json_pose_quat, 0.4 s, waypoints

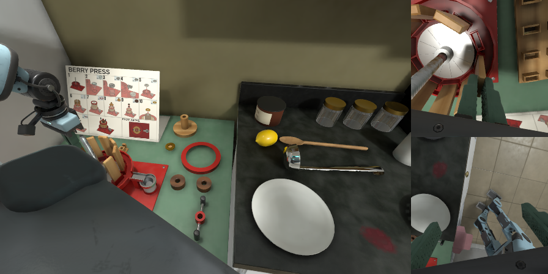R 349 -276 1261, 0 0 -100, -64 -76 -1, 110. L 263 626 975, -1 1 -100, -12 99 1, 8. Base. Head 33 43. Camera 123 45 1415, 61 40 -68, 54 -84 0
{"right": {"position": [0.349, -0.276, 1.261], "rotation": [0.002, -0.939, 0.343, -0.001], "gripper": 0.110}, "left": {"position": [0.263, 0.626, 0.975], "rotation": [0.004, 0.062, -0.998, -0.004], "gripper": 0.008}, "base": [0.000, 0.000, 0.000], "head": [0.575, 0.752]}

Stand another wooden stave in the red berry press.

{"right": {"rotation": [0.005, -0.939, 0.343, -0.008]}, "left": {"position": [0.263, 0.626, 0.972], "rotation": [0.004, 0.055, -0.998, -0.004], "gripper": 0.000}, "base": [-0.001, 0.000, 0.000]}
